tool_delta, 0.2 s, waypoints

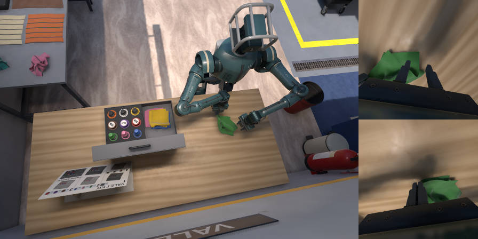R 405 1237 471, 4 97 -22, 98 0 20, 2. L 565 1206 368, 0 100 0, 45 0 -90, 40. Base. Camera 1287, 9 94 32, 99 -10 0

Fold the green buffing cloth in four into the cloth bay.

R500500500500500500501 L508502503500500487500 B500500500
